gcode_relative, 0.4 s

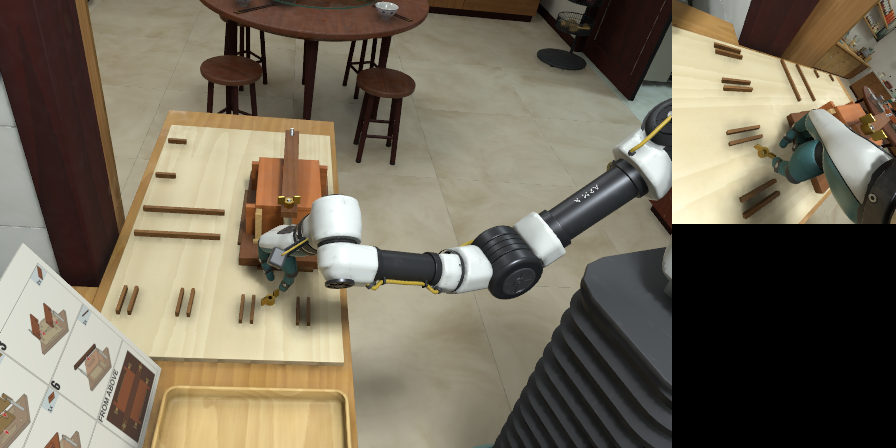R 614 -325 60, 0 -1 -100, 50 -87 0, 8, tips 15 30 124, 15 63 125, 6 43 74, -10 40 66, -21 39 60. Base. Camera 795 362 777, -29 -72 -63, -95 30 10

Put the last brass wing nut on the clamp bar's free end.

G91 G1 X0.0 Y0.0 Z-18.2 A0.7 B-0.2 C-0.6 S7.4
M100 (thumb) -0.1 1.5 -0.5
M100 (index) 0.1 -1.8 -0.5
